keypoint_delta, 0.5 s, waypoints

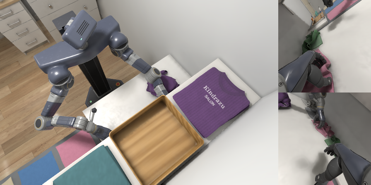R -219 1157 171, 1 100 0, 95 -1 -32, 84, tips 15 -3 124, 21 96 126, 4 96 125, -13 97 122, -27 96 106. L 135 1261 206, -1 100 -1, 64 1 76, 52, tips 15 -13 124, 21 -80 125, 4 -81 125, -13 -81 122, -27 -83 109. Base. Camera 1286, 0 93 37, 100 0 0

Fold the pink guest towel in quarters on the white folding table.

R489497505503498499494500500t500501500i500499500m500500500r500499500l499501500 L500503500503501504498501497t500500500i500500500m500500500r500500500
